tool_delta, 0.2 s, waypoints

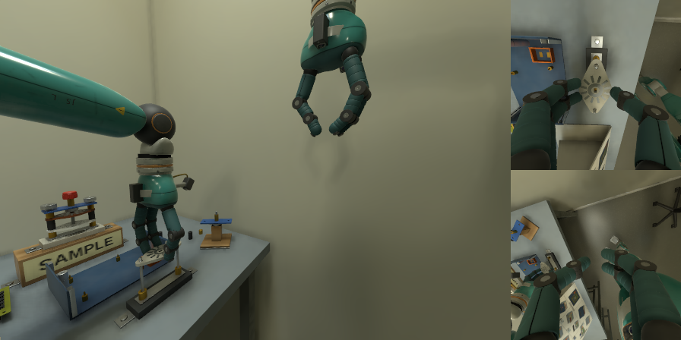R 111 -41 270, -1 100 0, 74 0 -67, 15, tips 0 -17 145, 12 16 147, -12 16 147. L -185 186 313, -1 100 0, 86 1 -51, 40, tips 0 29 145, 12 -29 146, -12 -27 147. Base. Camera 280, 0 11 99, 100 0 0

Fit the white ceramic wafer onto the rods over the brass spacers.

R500500500500500500501t500500500i500501500m500500500 L500500520500500500485t500489497i500509498m500508498 B500500500
